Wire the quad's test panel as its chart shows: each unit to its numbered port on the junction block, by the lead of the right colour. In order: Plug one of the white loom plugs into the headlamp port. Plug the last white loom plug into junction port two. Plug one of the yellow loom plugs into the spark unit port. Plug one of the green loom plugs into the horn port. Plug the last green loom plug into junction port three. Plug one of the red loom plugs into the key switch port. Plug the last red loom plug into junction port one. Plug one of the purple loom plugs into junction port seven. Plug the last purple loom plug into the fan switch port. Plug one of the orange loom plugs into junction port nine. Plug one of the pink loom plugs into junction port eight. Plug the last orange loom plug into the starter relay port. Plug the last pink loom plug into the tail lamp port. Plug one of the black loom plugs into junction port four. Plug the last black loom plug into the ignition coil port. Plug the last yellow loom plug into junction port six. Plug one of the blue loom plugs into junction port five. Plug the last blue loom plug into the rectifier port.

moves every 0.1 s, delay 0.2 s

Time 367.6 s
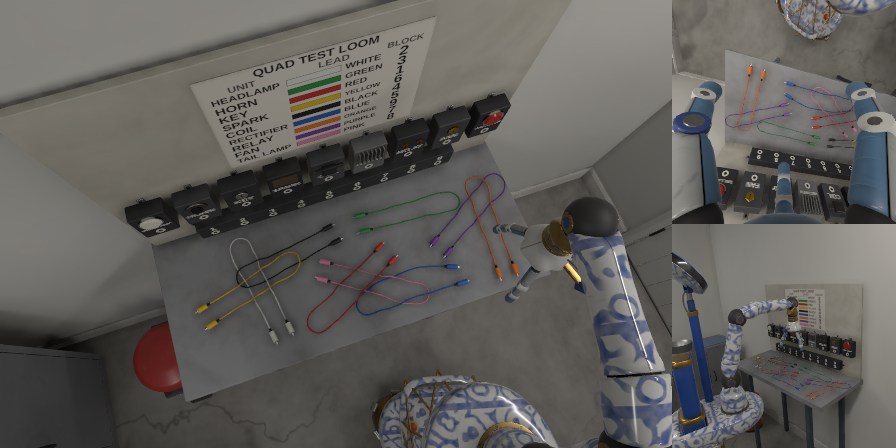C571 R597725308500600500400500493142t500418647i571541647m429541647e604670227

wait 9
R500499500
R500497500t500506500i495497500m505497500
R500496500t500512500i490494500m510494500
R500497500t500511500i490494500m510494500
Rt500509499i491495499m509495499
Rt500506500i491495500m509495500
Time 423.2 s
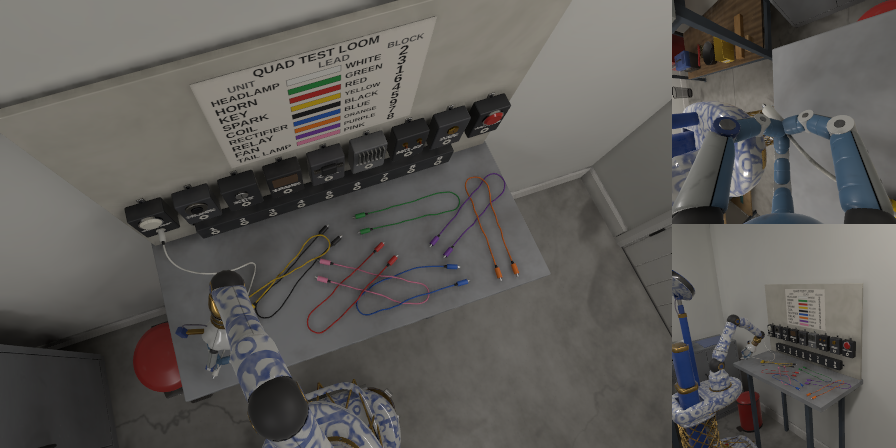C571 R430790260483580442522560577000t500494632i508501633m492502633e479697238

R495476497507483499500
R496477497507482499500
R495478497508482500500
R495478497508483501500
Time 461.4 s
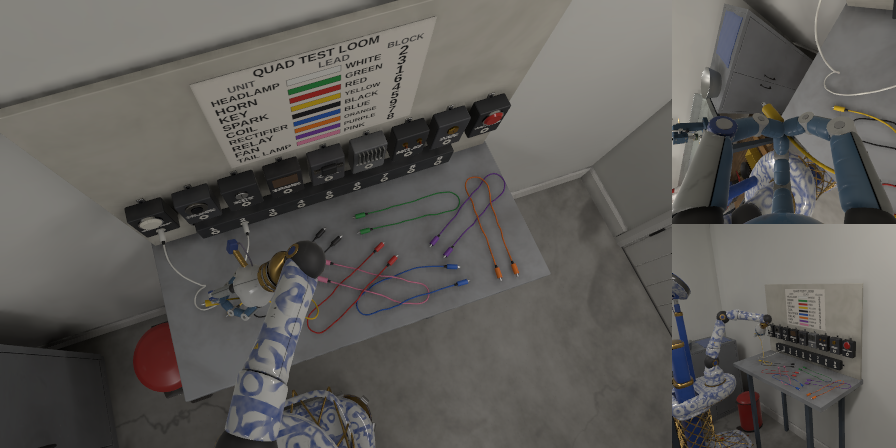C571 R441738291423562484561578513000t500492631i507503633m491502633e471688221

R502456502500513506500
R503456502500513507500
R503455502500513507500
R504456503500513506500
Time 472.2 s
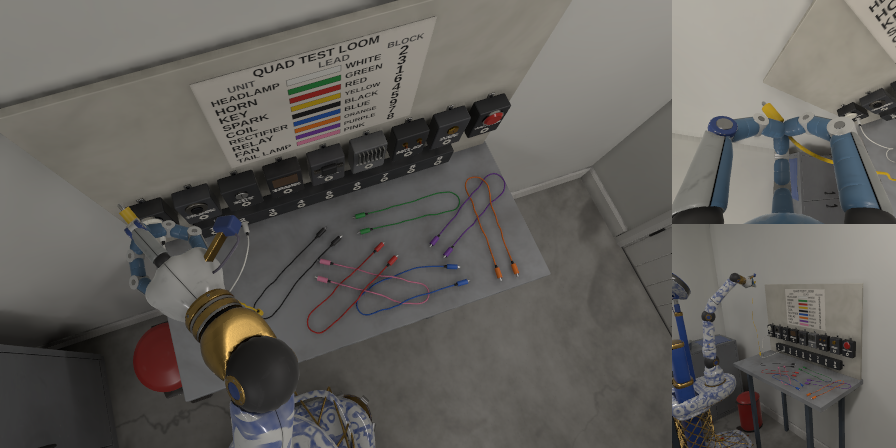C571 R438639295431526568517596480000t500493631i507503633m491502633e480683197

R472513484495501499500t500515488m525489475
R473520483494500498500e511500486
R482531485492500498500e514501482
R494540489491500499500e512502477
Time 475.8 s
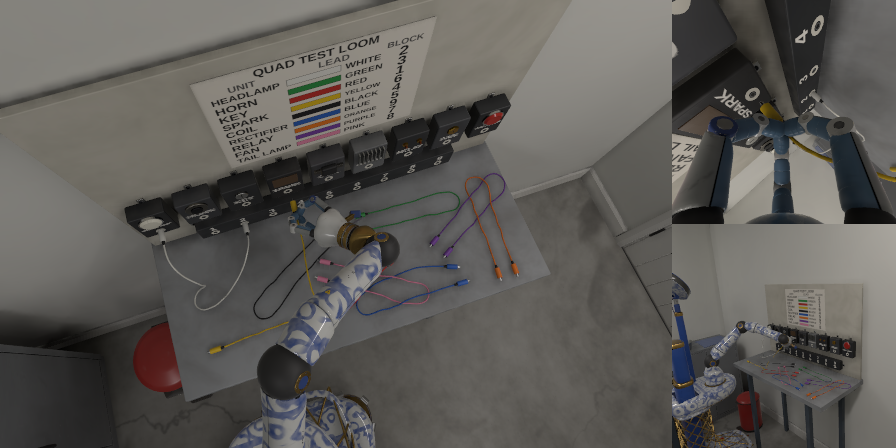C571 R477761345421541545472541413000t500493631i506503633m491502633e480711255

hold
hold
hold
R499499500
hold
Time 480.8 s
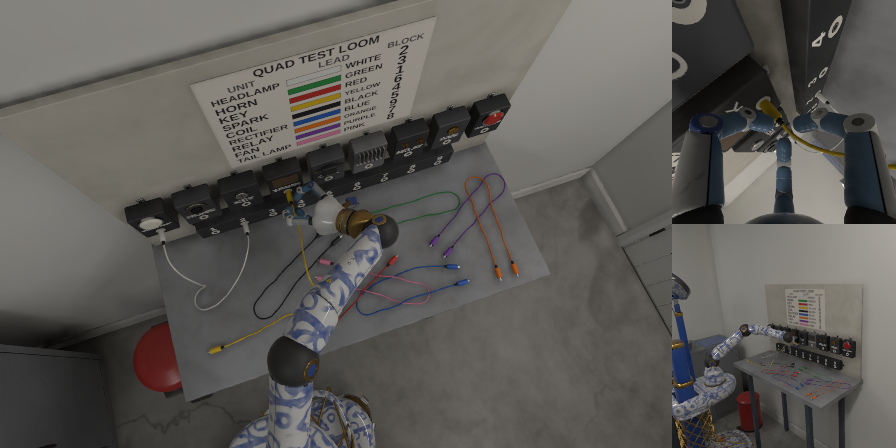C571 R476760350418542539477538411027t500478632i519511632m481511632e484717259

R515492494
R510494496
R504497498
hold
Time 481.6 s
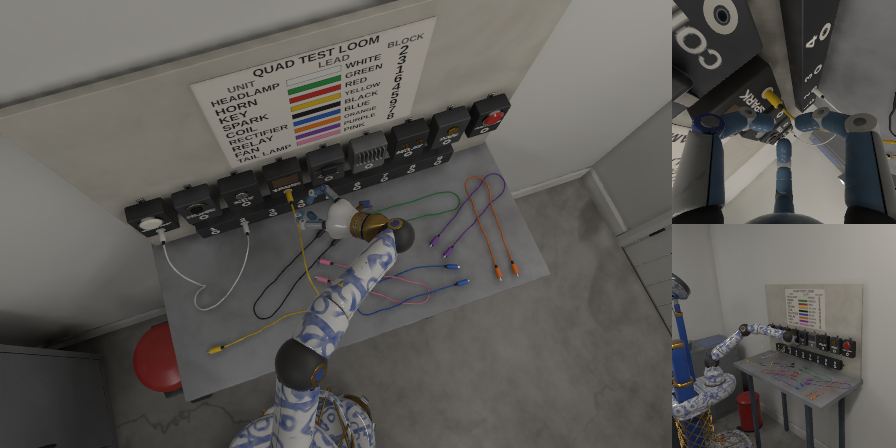C571 R483756347418542539477538410026t500479632i519511633m481511633e487717258

R507500477
R511499467
R512500463
R511500466
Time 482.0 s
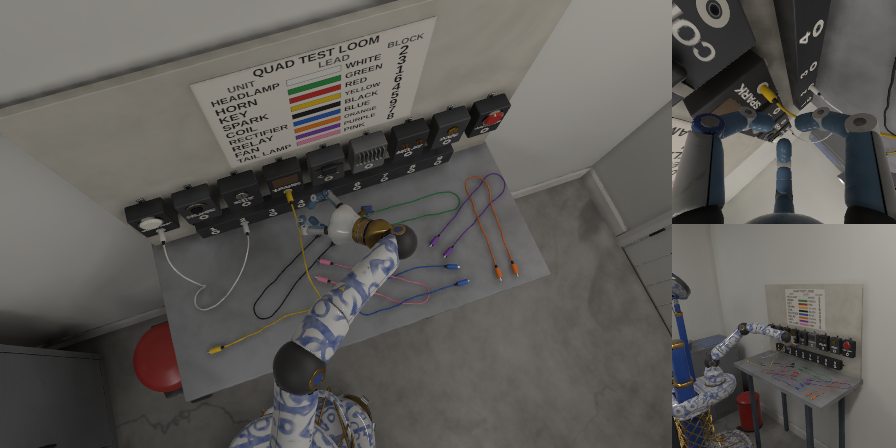C571 R485756341418542539477539411026t500479632i519511633m481511633e486711254

R509500472e497490490
R506500482
R503500492
R501500497
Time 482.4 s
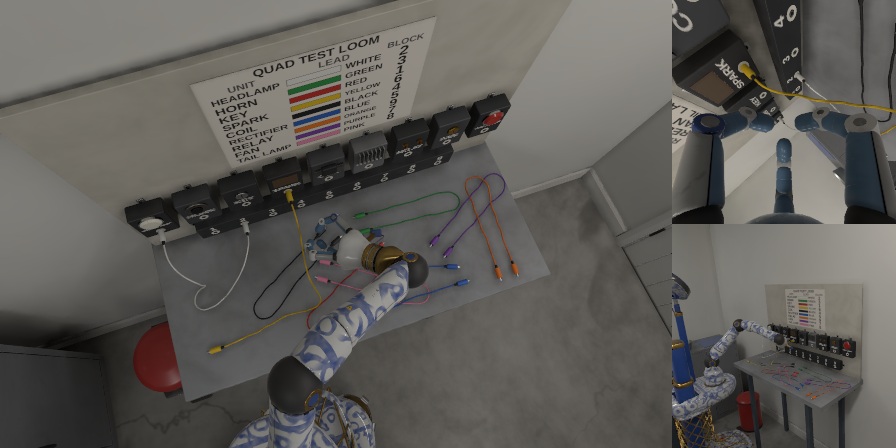C571 R490756327418542540477539411026t500479632i519511633m481511633e485706249

hold
hold
hold
B500498500
B500493500
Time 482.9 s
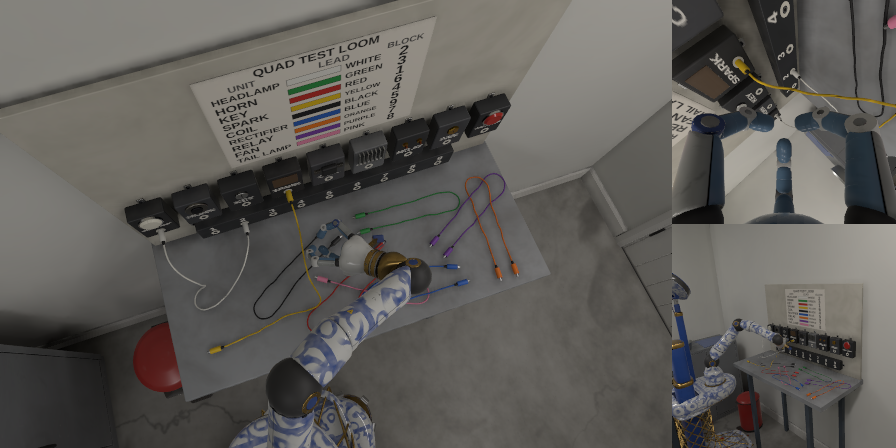C571 R490756326418542539477538410026t500479632i519511633m481511633e485706248

B500485500
B500476500
B500468500
B501462500
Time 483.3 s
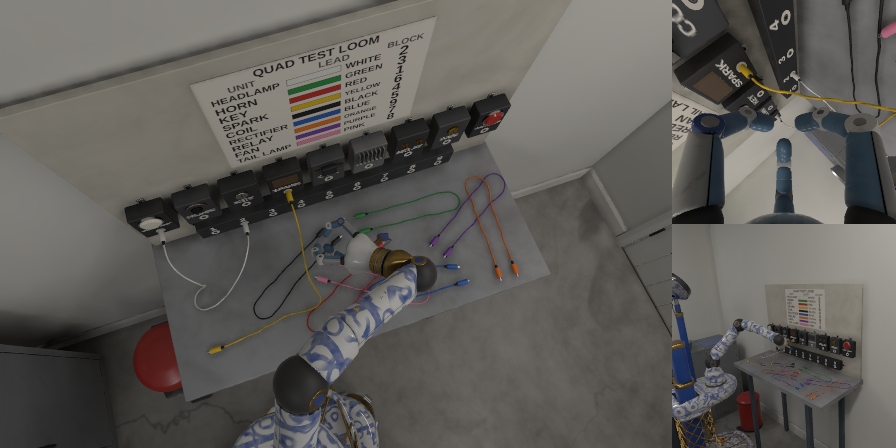C571 R496756328418542539478538410026t500479632i519511633m481511633e491706250

B501456500
B500451500
B500448500
B501447500
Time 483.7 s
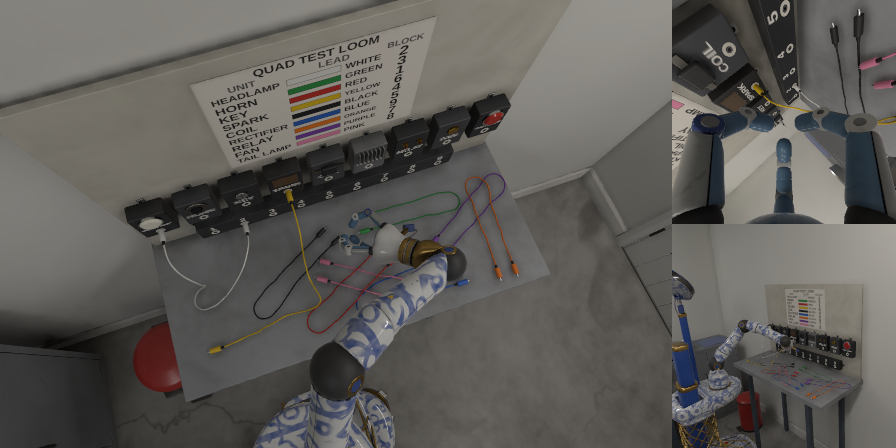C571 R514756334418542539478538410026t500479632i519511633m481511633e509706257

B501446500
B500447499
B500450499
B501454500
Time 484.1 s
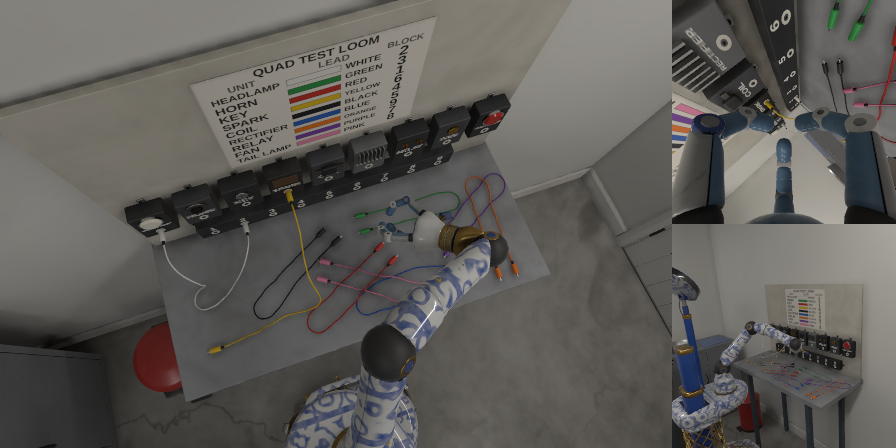C571 R536756342418542539477538410026t500479632i519511633m481511633e531706264

B501458500
B500464500
B500471500
B500479500
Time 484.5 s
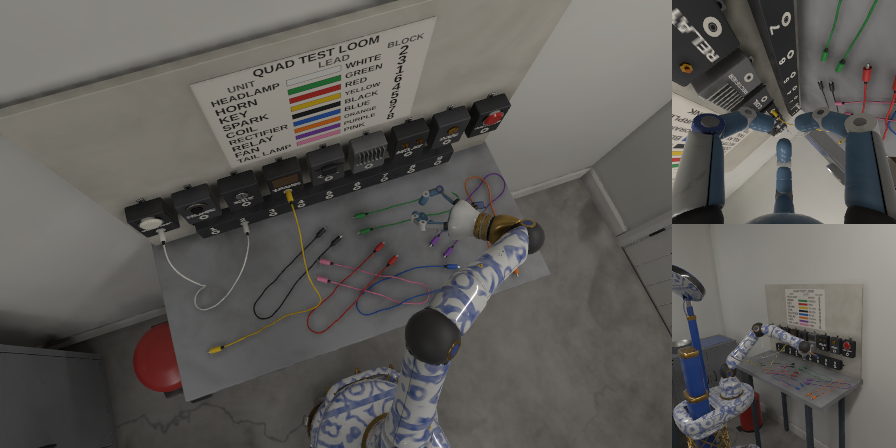C571 R554756348418542539477538410026t500479632i519511633m481511633e549706270

B500488500
hold
hold
hold
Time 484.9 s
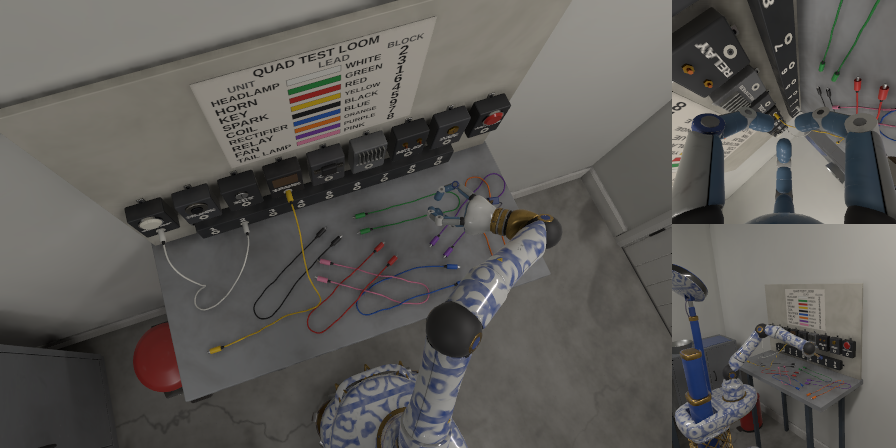C571 R559756350418542539477538410026t500479632i519511633m481511633e554706272

hold
R499503497501495497500
R497506493501489493500
R496508491501486492500e503503503
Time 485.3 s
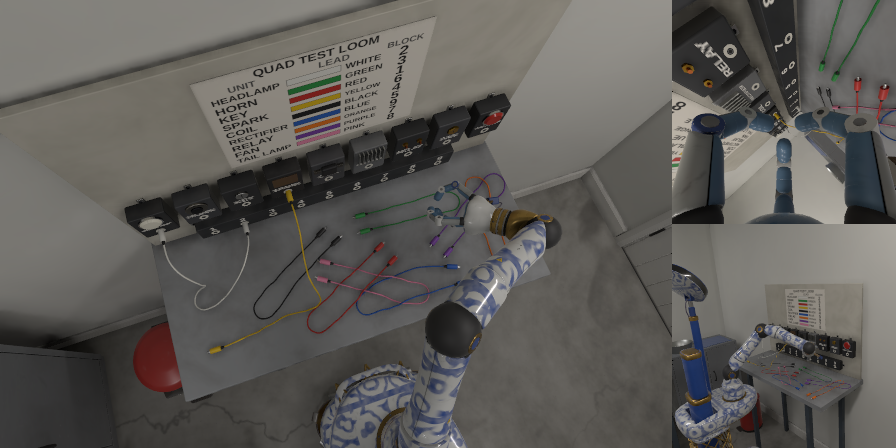C571 R559756349418543537481539410026t500479632i519511633m481511633e554706272

R496507490503485491500e505501501
R496507490504485491500e503501501
R495508490504485491500e502501500
R495508490504485491500e503499498
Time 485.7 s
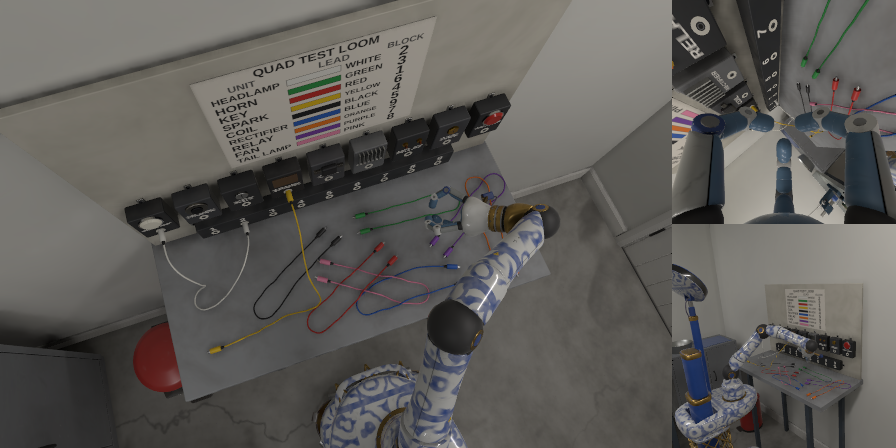C571 R557760344418553521506544410026t500479632i519511633m481511633e556707273

R496507489505484491500
R496507490506484492500
R494508490506485493500
R495509490507485493500
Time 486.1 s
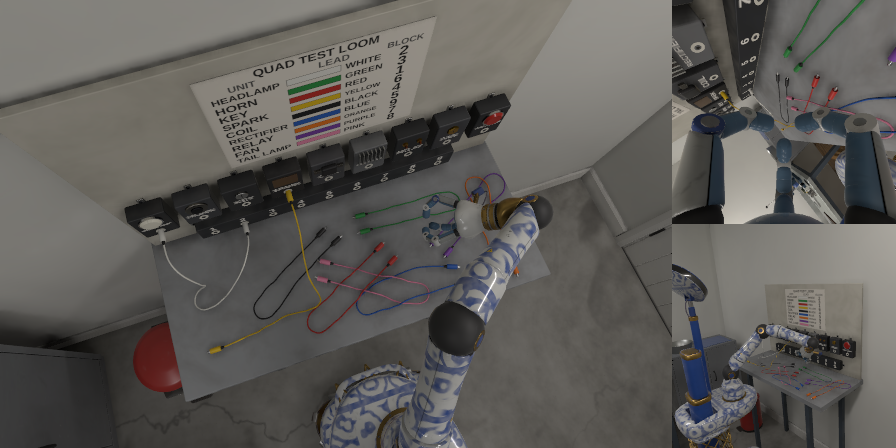C571 R555764339422562506532549419026t500479632i519511633m481511633e555707273

R495509490508485494500
R494510491508484495500
R494510491508484495500
R494509492509485495500
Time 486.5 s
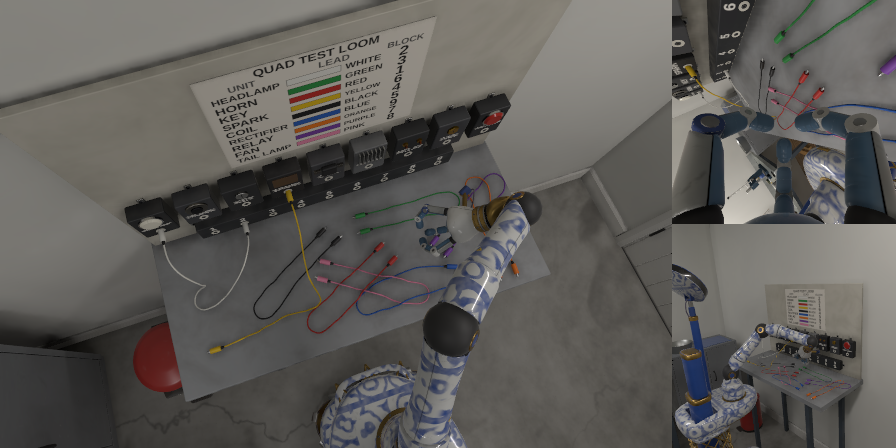C571 R553768335427569497554554435026t500479632i519511633m481511633e553706272

R493509493509485496500
R493508495509485497500
R492507498509485498500
R490507501509485498500
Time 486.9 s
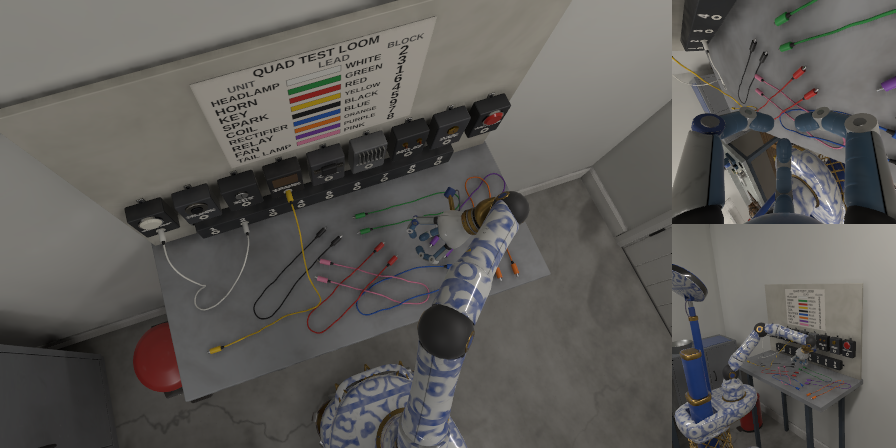C571 R550773331433574491569558457026t500479632i519511633m481511633e550705271

R489508505509484499500
R488510511510484500500
R486512516510485500500
R483516522509485501500
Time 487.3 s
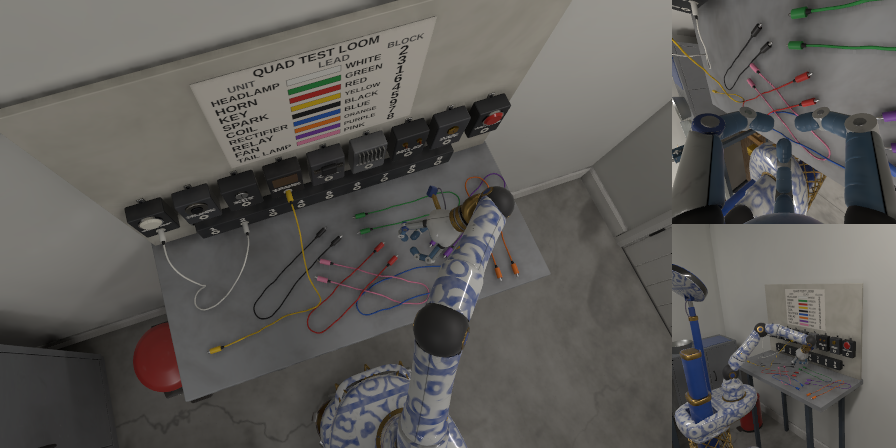C571 R546777334437576486577561484026t500479632i519511633m481511633e549707273

R481519527509485502500
R480523532509485502500
R480525533509486503500
R485528526507490503500
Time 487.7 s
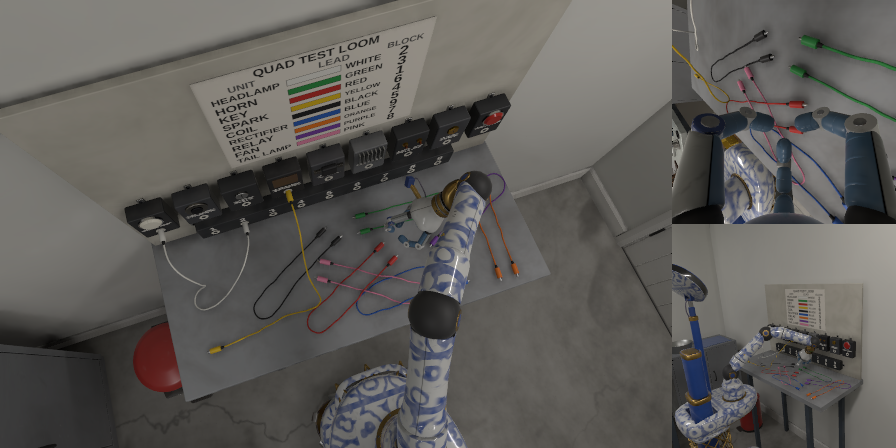C571 R538785345439577481577563511026t500479632i519511633m481511633e548717282

R492528515504495502500
R497520507
R499510502501500500500
R500503500
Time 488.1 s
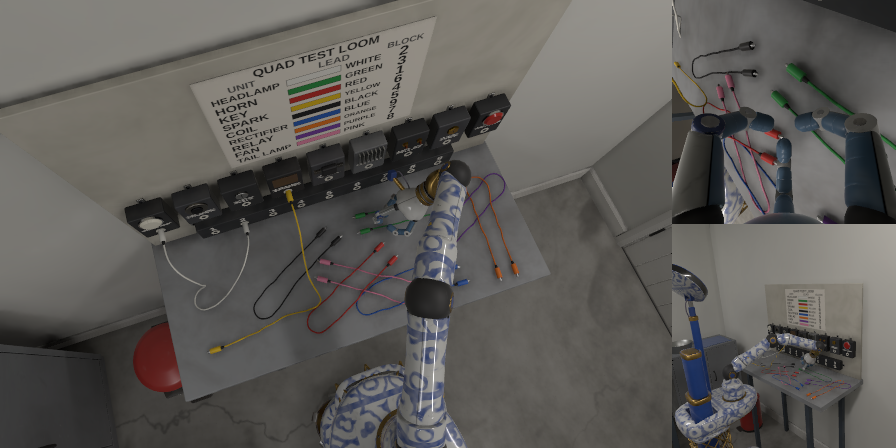C571 R533796352439576480573565523026t500479632i519511633m481511633e549728289

hold
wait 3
R501500500
hold
hold
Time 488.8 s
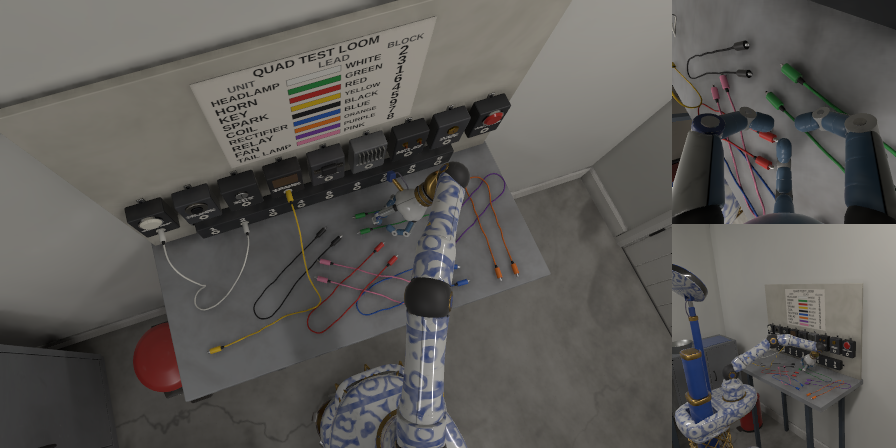C571 R533797353439577480573564523026t500479632i519511633m481511633e549728289

hold
R491502497500501500500
R482504494500502500500
R480507492501502500500
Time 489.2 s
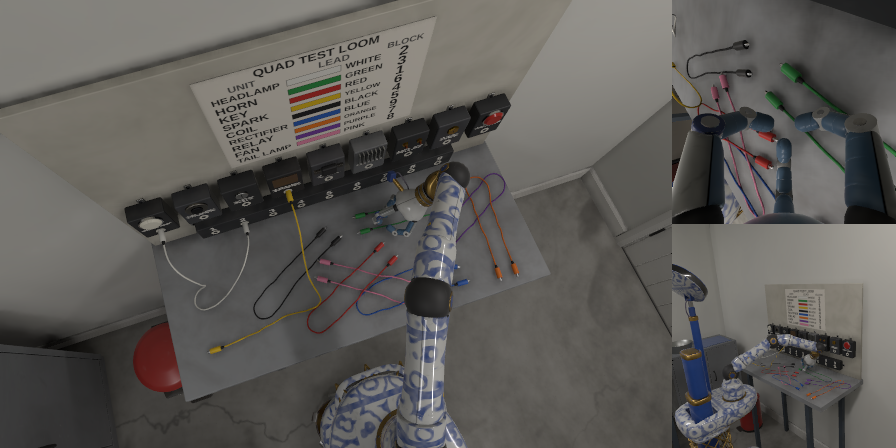C571 R532797352439577481573564523026t500479632i519511633m481511633e548728289

R485510494501502500500
R491512496
R497512499
R500511500
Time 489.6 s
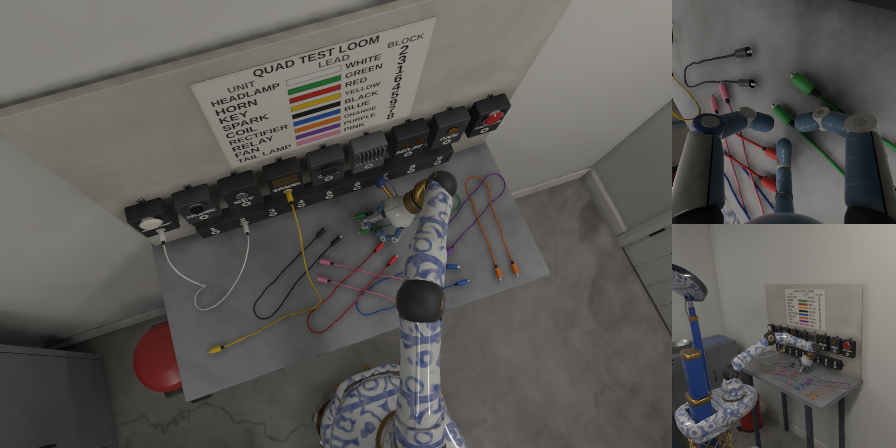C571 R525801350438577483574564521026t500479632i519511633m481511633e544724287

R500508500
R500505500
hold
Ri499501500
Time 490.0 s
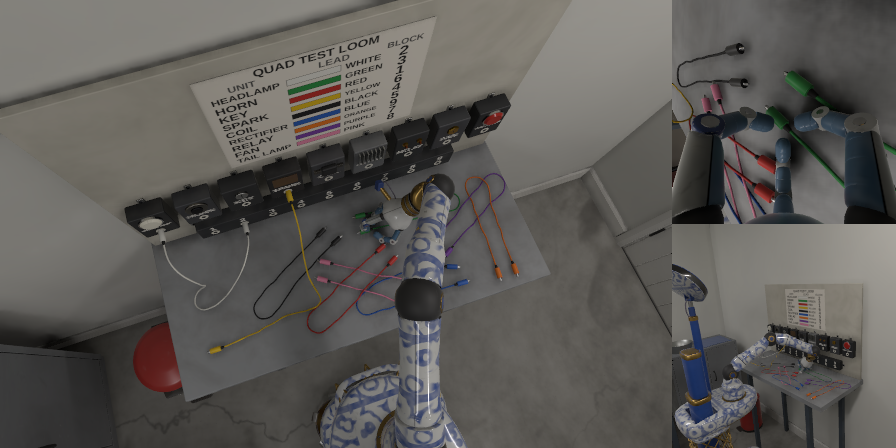C571 R526804350438577483574564522025t500479632i519509632m482508632e544726288

Rm500503501
Rt500503500i497500500m503501501
R498503499t500505500i495499500m505500500
R497503499
R497503499t500504500i496499500m505500500
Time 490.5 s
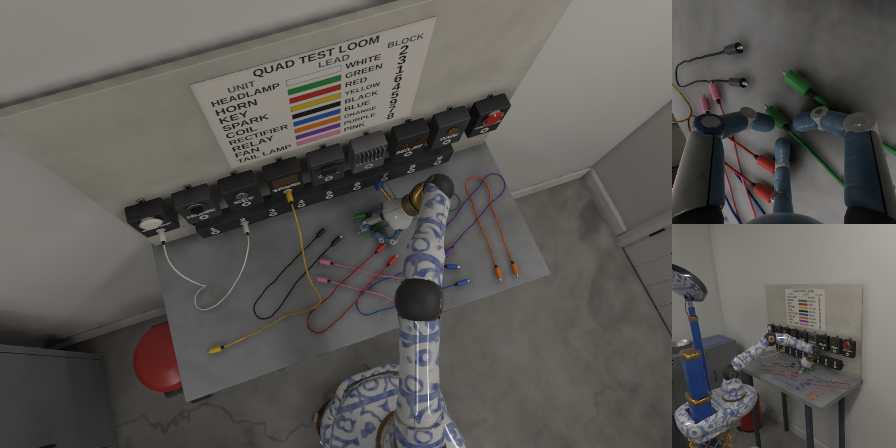C571 R526804350439577483574564521021t500482632i517508632m483508632e544726288

Rt500504500i496499501m504500501
Rt500504500i496499501m504500501
Rt500504500i496499500m504499501
R499502500t500499500i495498500m505499500
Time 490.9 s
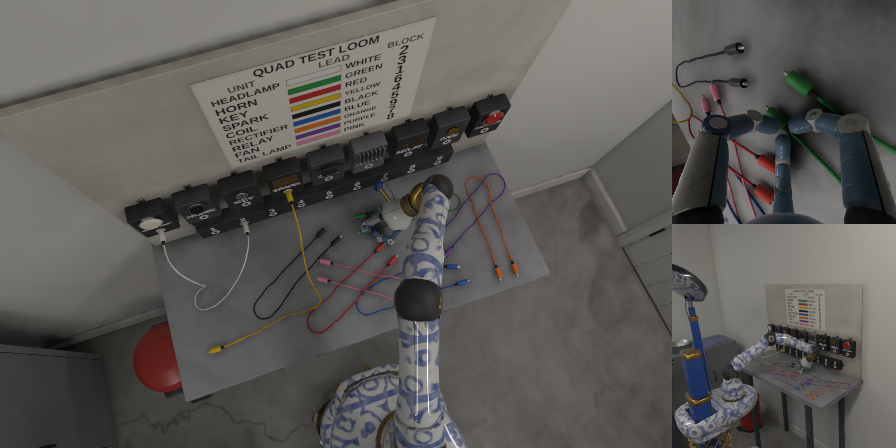C571 R525804349438577483574564521011t500487632i512506633m487506632e543725288

R499501500i495498500m505498500
R499494500i500500499m505498500
R499486500t500503498i495498496m504498497
R500478500t500510493i487493488m513493488
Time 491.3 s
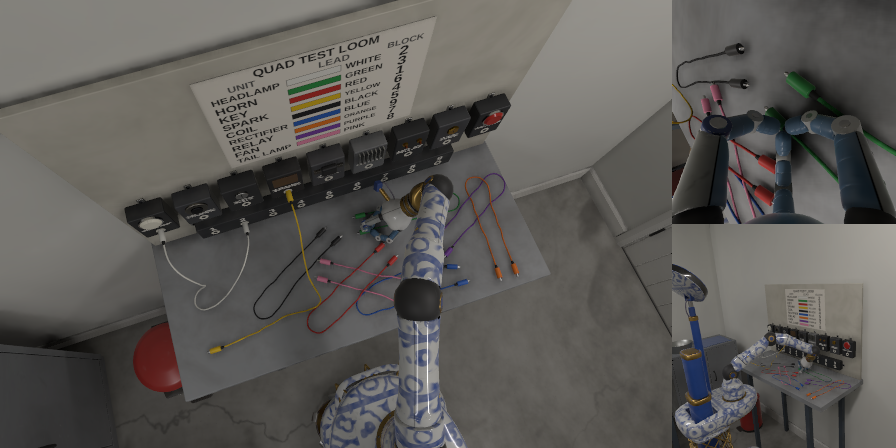C571 R525804350438577483574564521007t500486632i510505633m491504634e543725287

R501475500t500516489i478489481m520490480
R501482500t500515489i477488478m522489477
R500491500t500513492
R500497500i477489478m523489478
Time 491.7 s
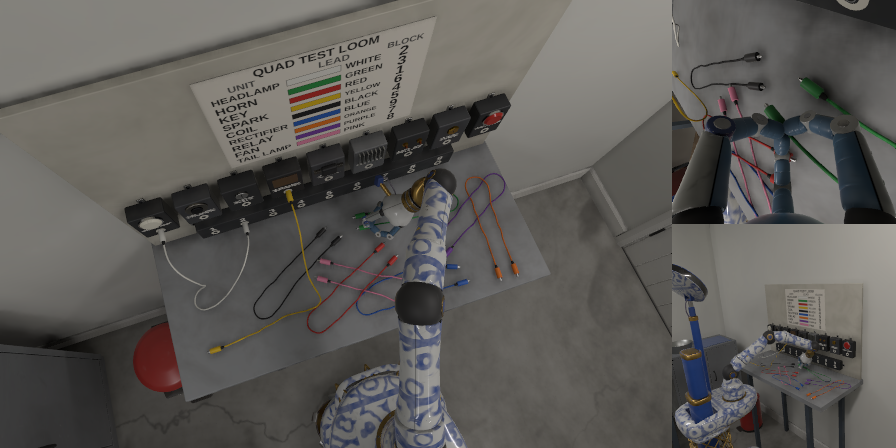C571 R525795349438577483574564521001t500492629i509503632m491502632e544722285

Rm523489477
R500499500t500513491i476488477m524489477
hold
R499499498
